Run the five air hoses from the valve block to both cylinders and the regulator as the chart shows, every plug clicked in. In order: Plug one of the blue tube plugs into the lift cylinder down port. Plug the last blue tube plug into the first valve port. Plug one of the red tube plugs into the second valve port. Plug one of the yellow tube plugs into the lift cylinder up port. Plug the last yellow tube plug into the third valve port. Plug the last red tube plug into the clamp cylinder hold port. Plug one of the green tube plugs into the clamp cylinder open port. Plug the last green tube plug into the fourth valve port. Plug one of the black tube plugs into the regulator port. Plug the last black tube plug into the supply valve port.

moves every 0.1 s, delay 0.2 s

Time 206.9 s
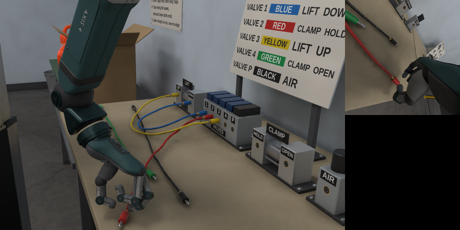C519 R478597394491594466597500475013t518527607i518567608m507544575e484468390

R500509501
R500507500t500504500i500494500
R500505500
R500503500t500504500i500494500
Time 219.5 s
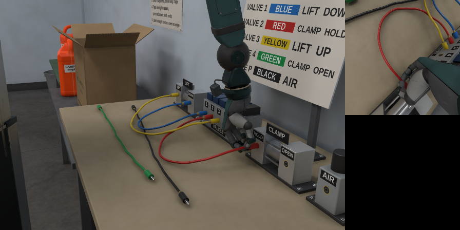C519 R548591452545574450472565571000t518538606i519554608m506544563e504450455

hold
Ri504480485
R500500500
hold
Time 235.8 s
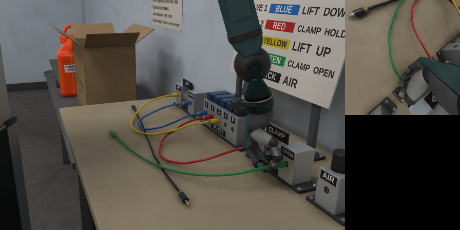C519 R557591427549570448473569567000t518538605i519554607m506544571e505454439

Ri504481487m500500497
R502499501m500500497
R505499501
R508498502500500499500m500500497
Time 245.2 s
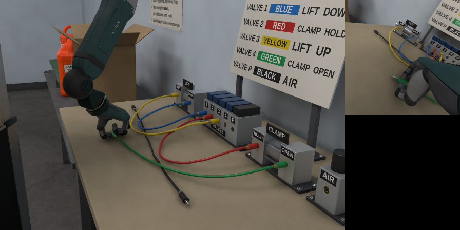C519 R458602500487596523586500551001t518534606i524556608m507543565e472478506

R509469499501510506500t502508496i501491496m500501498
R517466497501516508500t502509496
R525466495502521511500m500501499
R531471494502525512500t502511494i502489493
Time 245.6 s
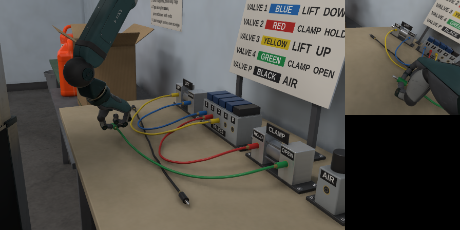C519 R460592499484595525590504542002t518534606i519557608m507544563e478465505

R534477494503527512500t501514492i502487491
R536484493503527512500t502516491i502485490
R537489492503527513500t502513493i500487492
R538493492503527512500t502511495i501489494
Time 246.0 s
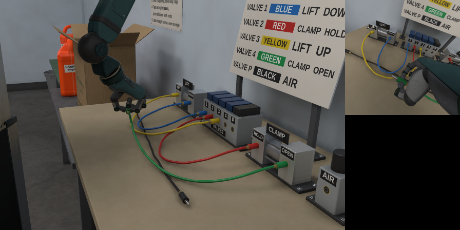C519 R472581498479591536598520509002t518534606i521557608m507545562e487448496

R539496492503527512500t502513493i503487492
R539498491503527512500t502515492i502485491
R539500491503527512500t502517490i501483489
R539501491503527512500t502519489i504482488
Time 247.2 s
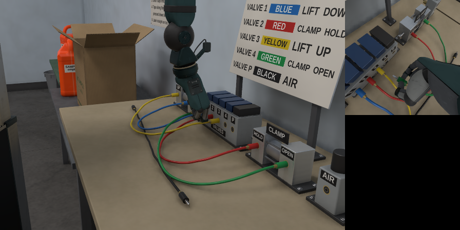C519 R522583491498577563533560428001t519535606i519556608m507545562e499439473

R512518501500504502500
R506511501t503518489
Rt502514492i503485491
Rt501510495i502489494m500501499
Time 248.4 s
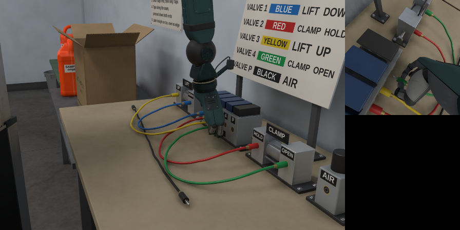C519 R530591492501577563523562425002t519534606i520557608m507546562e500448473

R505500501500496498500
R505500501
R504500502
R504500501
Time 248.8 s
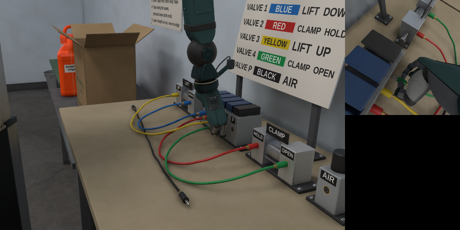C519 R532591492500577563527561426002t519534606i520557608m507546562e500448472

R504499501
R503499501
hold
R502500501t501510495i501488493m500499500
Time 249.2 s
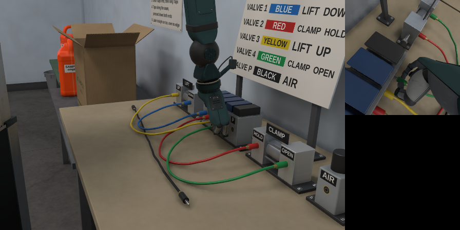C519 R533591492500577563527561426002t519534606i520557608m507546562e500448472

Rt501512494i501487491
Rt502514492i502485490
Rt503516491i503484489
Rt503518490i503482488
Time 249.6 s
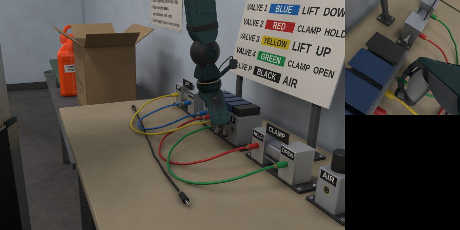C519 R533591492500577563527561426001t518534606i520557608m507545562e500449472

Rt503519489i504482487
hold
hold
hold
hold
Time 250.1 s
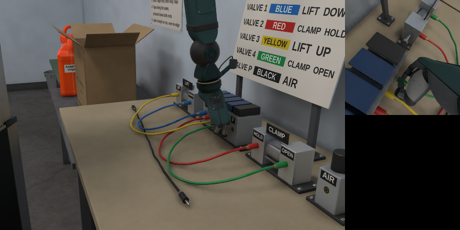C519 R533591493500577563527561426001t519535606i519556607m507545562e500449472

R503500501
R505500501
R507499502
R509499503
hold
Rt503515492i503486491
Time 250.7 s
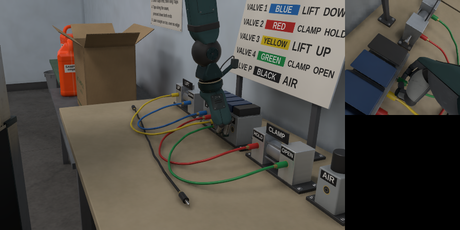C519 R535591493500577563527561426001t518535606i519556607m507545562e500449472

R501500500t501505498i501495498
R499500500t500499500i500501500
R499500500t500496501i499503500
R498500499t500495501i499504499
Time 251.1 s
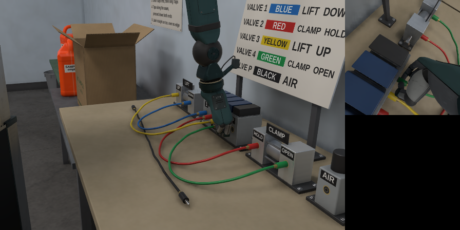C519 R535591493501577564527561426003t518534606i518558608m507545562e500449472

R496500498t500494501i499506499m500499505
R494500497t500498500m500499506
R493500497500499500500t500501499m500501507
R493500497i500500501m500500506
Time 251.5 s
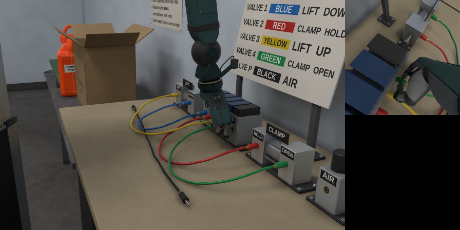C519 R533591492500577563527561426011t518528607i518564607m507544566e500449472

R493500497500498500500m500500505
R494500497m499499504
R496500498
R498500499500500500500m500500501
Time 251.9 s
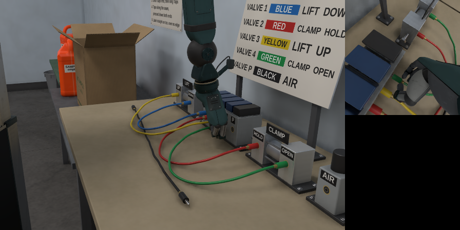C519 R531591491499578563529561426009t518530606i518564608m506544573e500448472

hold
Rt500504500i501494499
hold
hold
Rt500503500i500495500
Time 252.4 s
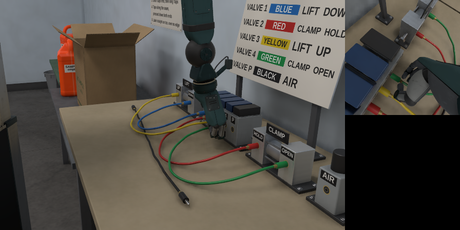C519 R530591491499578563529561426006t518532606i518561608m506544574e500448472

hold
Ri500496500
Rt500502500i501495500
Rt500502498i501496498
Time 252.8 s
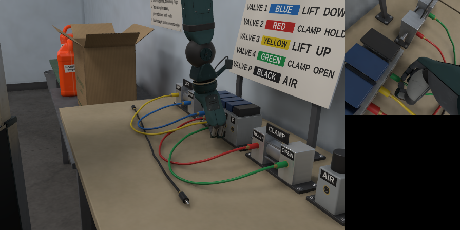C519 R530591491499578563529561426000t518535606i519556608m507544574e500448472

Rt501511494i502489493m500500498
Rt502519488i504482487m500500497
Rt502520487i503481486m500500497
Rm500500497
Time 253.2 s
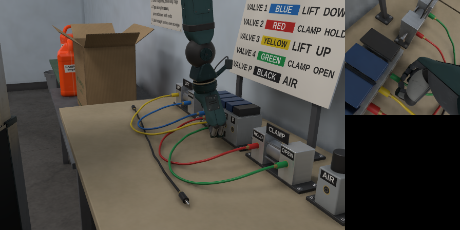C519 R530591491499578563529561426000t518536606i520554608m507544573e500448472

Rt502517490i503484489m500500497
Rt501513493i502488492m500500497
Rt501509495i502490494m500500497
R503499501t501510495m500500497
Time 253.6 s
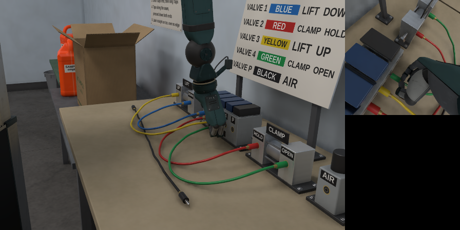C519 R530591491499578563529561426000t518537606i519553608m507544569e500448472

R505499502m500500497
R508499503t501511494m500500497
R511498505t502513493i503487492
R514498506t502515491i503485490m500501498
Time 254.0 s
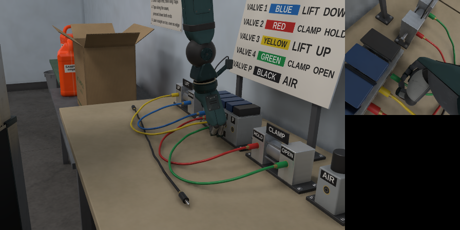C519 R530591491499578563529561426000t517537606i519553608m507544565e500448472

R516497506t503517490i504484489
R515498506t503519488i504482487
R517497507t504521486i505480485
R518497507
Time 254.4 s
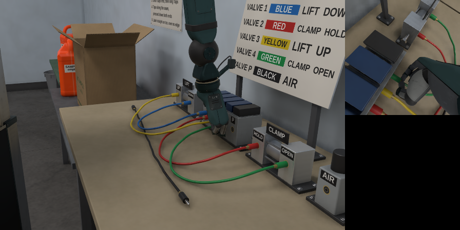C519 R532591492498578563528561426000t517537606i519553608m507545563e500448472

R516498507
R510499504
R503500501
R499501500
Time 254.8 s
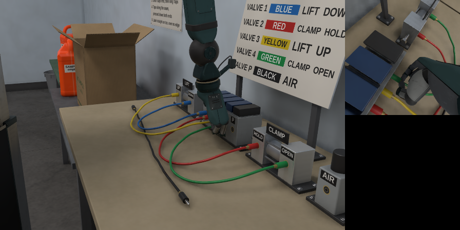C519 R532591492499578563528561426000t517537606i519553608m507545563e500448472

R496501498
R496501498
Rt503520487i504481486
hold
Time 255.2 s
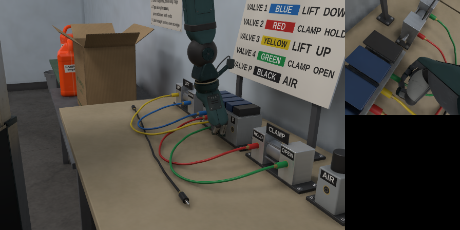C519 R531591491500577563529561426000t517537606i519553608m507545563e500448472

Rt504521486i505480485
R500500500t503521486
hold
hold
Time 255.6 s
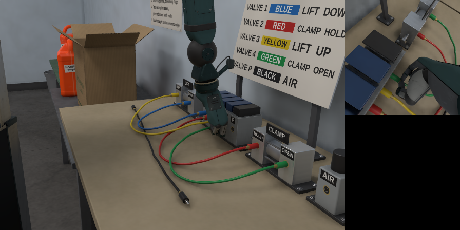C519 R531591491499577563529561426000t517537607i519553608m507545563e500448472

hold
hold
R498500499t503517490i504485489m500500502
R496500499t502505497i501499496m500500504
Rt500493499i499511499m500500507
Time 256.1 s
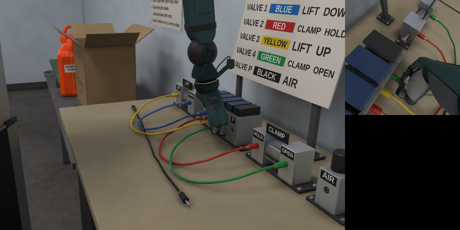C519 R531591491499578563529561426000t517537607i519553608m507545563e500448472

Rt500491500i498514500m500499509
R498500499t499489501i498514501
Rt500494501i499506501m499499504
Rt500498500i500501500
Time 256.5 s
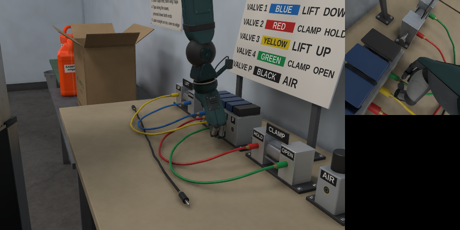C519 R530591491499578563529561426011t517529606i517566608m507544573e500448472

hold
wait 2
R500494496
R500486490
R499477481499496497500
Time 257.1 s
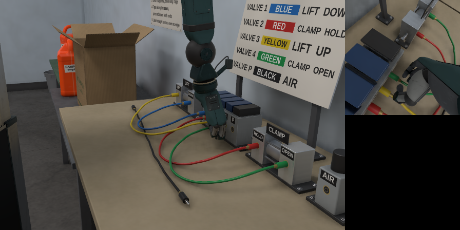C519 R530591491499578563529561426013t517527606i517567608m506543574e500447472

R496471474498491495500
R492471463496484493500
R488476455494479491500
R485483452492476489500
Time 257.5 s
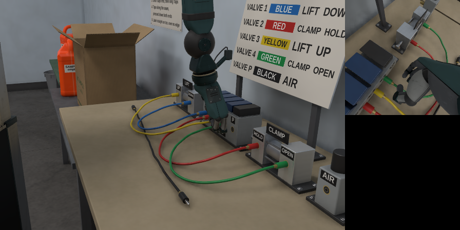C519 R529581482498579562538558428013t517527606i517567608m506543574e501436464

R484489453490474488500
R484494455487473489500
R484497456485474490500
R485498457484474490500
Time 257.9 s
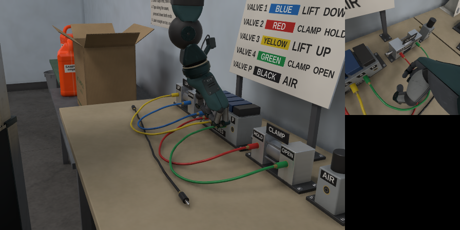C519 R523575463491587549570540441013t517527606i517567608m506543574e502431450

R485499458482474490500
R485500459481475491500
R484501459479476493500
R484503457478477494500
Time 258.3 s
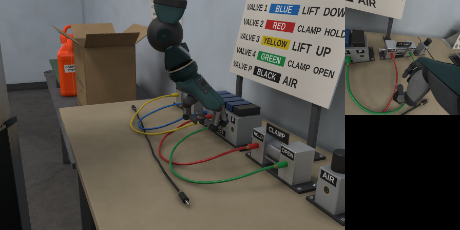C519 R517575444491597523592517464013t517527606i517567608m506543574e502432437

R483506455477479494500
R482511455477482496500
R482515455477484497500
R485520460480487498500
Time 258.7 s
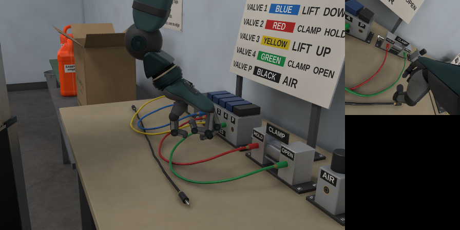C519 R511576426497599490600502491013t517527606i517567608m506543574e501438424

R489524468484491499500
R494523481490494500500
R498520493495496500500
R500512499498498500500
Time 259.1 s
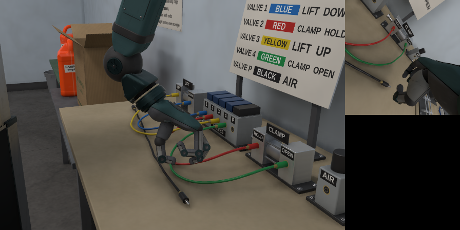C519 R506585411503594465600500508013t517527606i517567608m506543574e500451414

hold
hold
hold
hold
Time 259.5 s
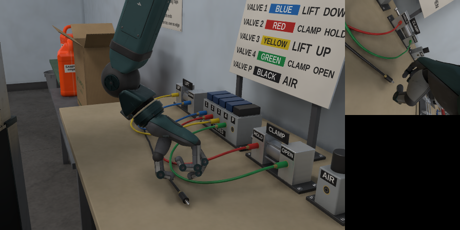C519 R505589410504593463599500510013t517527606i517567608m506543574e500454414

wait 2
R501507502500499500500
R503513503500498500500
R503517504499498500500
R504516504499498500500
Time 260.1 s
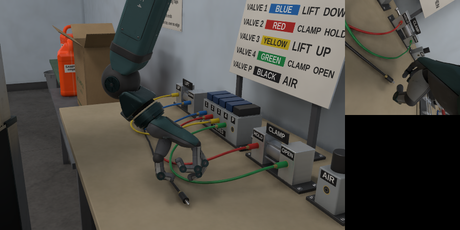C519 R506591410504593463599500511013t517527606i517567608m506543574e500457414

R503515504500498500500
R502513503
R501512502
R501511501
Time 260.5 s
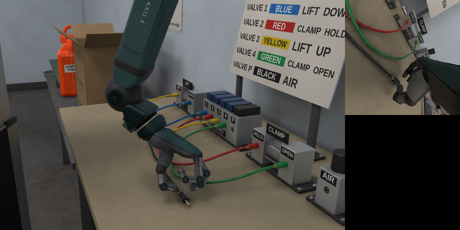C519 R507598412505592462599500514013t517527606i517567608m506543574e500463416

R500509500
R500507500t500502500i500499500
R500505500t500503499i500496498
R500502500501502500500t500504500i500495500
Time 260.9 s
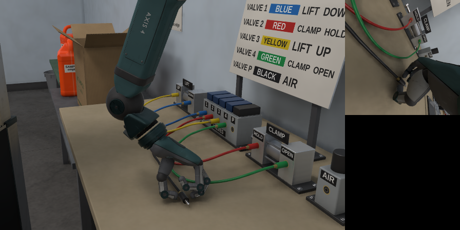C519 R507602412505592462599500514013t517527606i517567608m506543574e499466416

R500501500502502500500t500504498i501495498m500500499
R500501500502502500500t501509496i502491496m501500497
Rt502515493i503486493
R500500500501501500500t502517492i503485492m500500497
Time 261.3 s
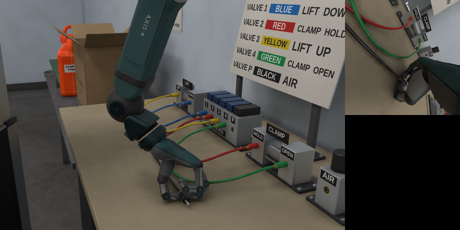C519 R507602412504593464599500511004t518533604i518561605m506543572e499467416

Rt502516493i503485492m500500497
Rt502516493i503484492m500500497
Ri504483490m500500497
Rt502515492m500500497
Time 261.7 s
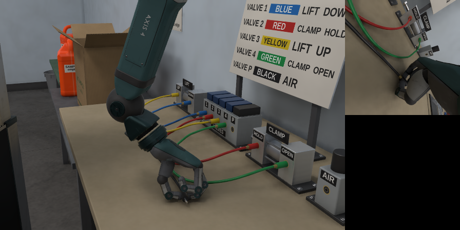C519 R507602412504593465599500510000t518537604i518560606m506543568e499467416

Rm500500497
R500501499
Rm500501498
hold
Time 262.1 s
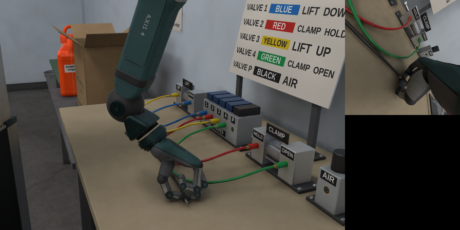C519 R507602412504594465599500510000t518537604i518560607m507543565e499466416

hold
R500492499499499501500m500501499
R501482499499498501500
R505472499496493504500
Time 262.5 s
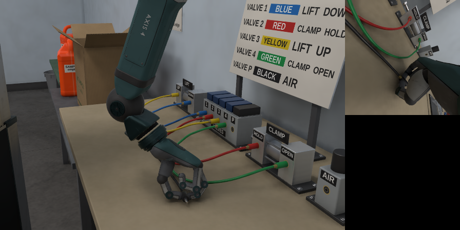C519 R507601412504593464599500511000t518537604i518560607m506544564e499465416

R510467498492487507500
R518465496489481510500
R524467494487477512500
R530473492486475513500
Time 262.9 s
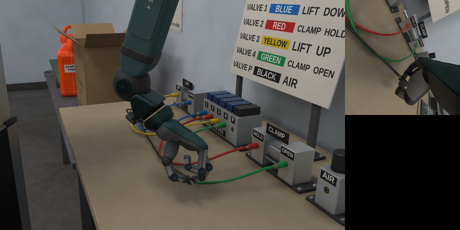C519 R511588411503590456596510527000t519537604i518560607m506545563e501450418

R533480492486474513500
R535487492487473513500
R535492491487472513500
R535496491488472513500
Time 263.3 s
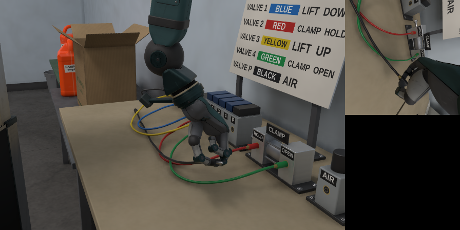C519 R524579407507580440576534555000t519537604i518560607m506545563e501437421

R534499491488472512500
R534501491489471512500
R535502490490471512500
R537502489491471511500t500514492i504482488
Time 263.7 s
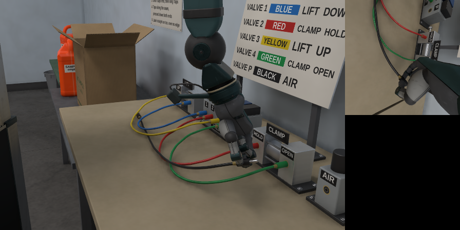C519 R539578403520571433542556571000t519537604i518560607m506545563e501437422

R538504488491471511500
R539508488493472510500
R538513489494473510500
R532519493495477508500
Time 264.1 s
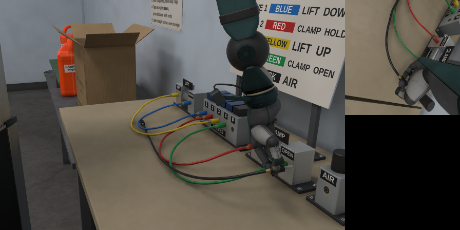C519 R555580398536567435501569573000t519537604i518560607m506545563e502445422

R524523498497482505500
R516521502498489503500
R510516503499494501500
R505509502
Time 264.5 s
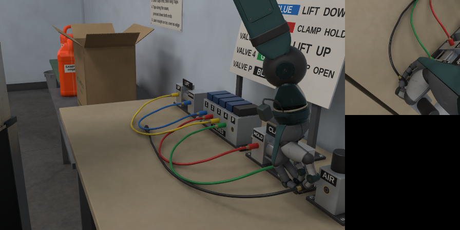C519 R566589397546568443477571566000t518537604i518560607m506545563e502460423

R502504501
hold
hold
hold
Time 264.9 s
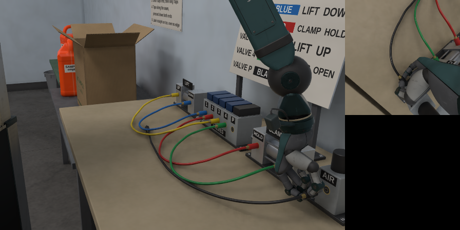C519 R568591398547568444475572565000t518537604i518560607m506545563e502464423

hold
hold
hold
hold
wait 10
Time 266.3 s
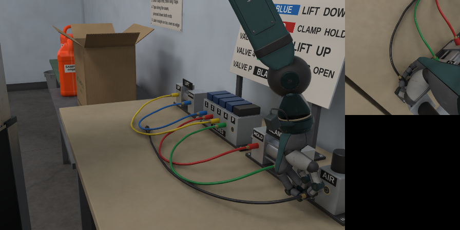C519 R568591398547568443476572565000t518537604i518560607m506545563e502464423

hold
hold
hold
hold
Rt500514493i504482487
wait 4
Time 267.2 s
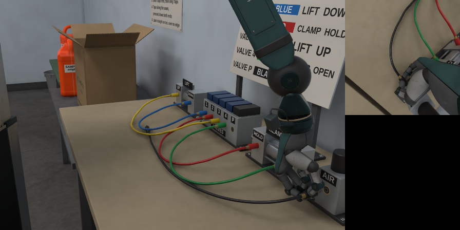C519 R568591398547568443476572565000t518537604i518560607m506545563e502464423

hold
hold
hold
hold
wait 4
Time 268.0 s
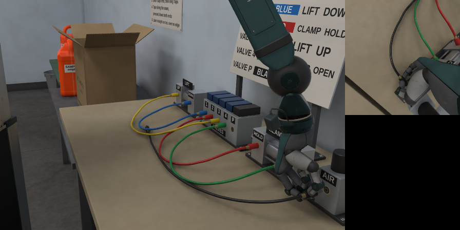C519 R568591398547568443476572565000t518537604i518560607m506545563e502464423

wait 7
Rt500513494i504481486
hold
hold
hold
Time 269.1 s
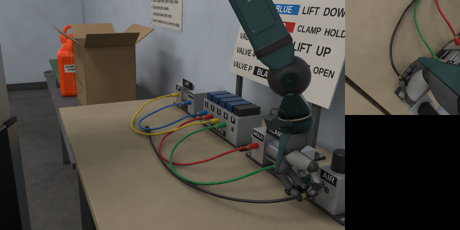C519 R568591398547568443476572565000t517537604i519559607m506545563e502464423

hold
hold
hold
hold
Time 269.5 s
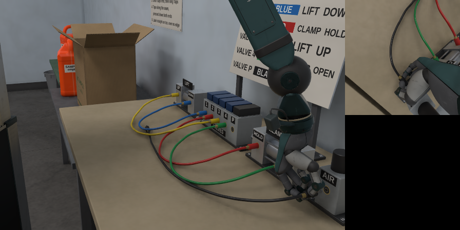C519 R568591398547568443476572565000t517537604i519559607m506545563e502464423

hold
hold
hold
hold
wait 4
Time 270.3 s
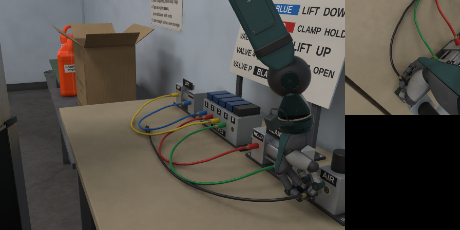C519 R568591398547568443476572565000t517537604i519559607m506545563e502464423

R503499500500501499500
R505499501
R505499501500501499500
R505500502
R505500502
